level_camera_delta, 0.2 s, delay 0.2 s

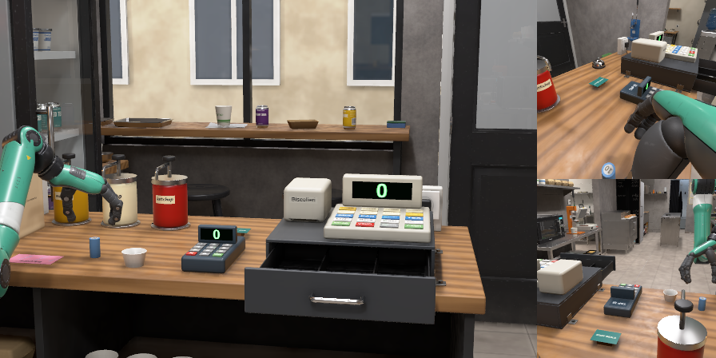R -446 416 1902, -1 88 47, 100 0 4, 82, tips 22 7 153, 30 109 154, 6 110 154. Camera 519, 0 17 99, 100 0 0

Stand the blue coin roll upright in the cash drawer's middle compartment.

R493511492494492500482t500508500i500492500m500495500
